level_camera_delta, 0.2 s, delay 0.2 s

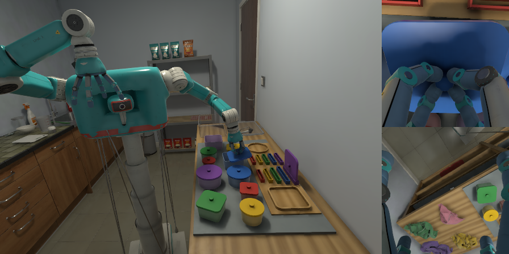R -308 99 607, 0 100 0, 99 0 15, 126, tips 0 -73 123, 72 0 123, 0 72 123, -72 0 123. L 218 509 937, 19 98 -1, 69 -14 -71, 12, tips 0 12 121, 13 0 122, 0 -14 123, -13 0 122. Base. Camera 1485, -3 34 94, 100 9 0

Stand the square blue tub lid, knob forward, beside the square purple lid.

R500500500t500500500m500500500 L533480448499501466488t500475481i466500471m500537468r535500470 B500500500
